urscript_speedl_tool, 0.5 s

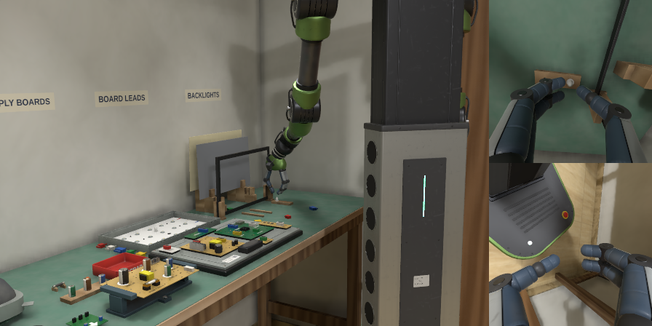R 568 666 1639, -67 74 2, -71 -65 28, 28, tips 0 -23 129, 12 22 131, -12 22 131. L 125 430 2072, 0 100 0, -85 0 52, 17, tips 0 18 146, 12 -16 147, -12 -16 147. Base. Camera 1267, 0 15 99, 100 2 0

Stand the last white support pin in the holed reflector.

speedl(in_tool([0.000, 0.000, 0.000, 0.00, 0.00, 0.00]), a=5) # right
rq_move(198) # right
set_thumb([0.000, 0.000, 0.000]) # right
set_index([0.000, 0.000, 0.000]) # right
set_middle([0.000, 0.000, 0.000]) # right
speedl(in_tool([0.003, 0.001, 0.012, 0.00, 0.00, 0.00]), a=5) # left
rq_move(220) # left
set_thumb([0.000, 0.000, 0.000]) # left
set_index([0.000, 0.000, 0.000]) # left
set_middle([0.000, 0.000, 0.000]) # left
set_base([0.000, 0.000, 0.000])
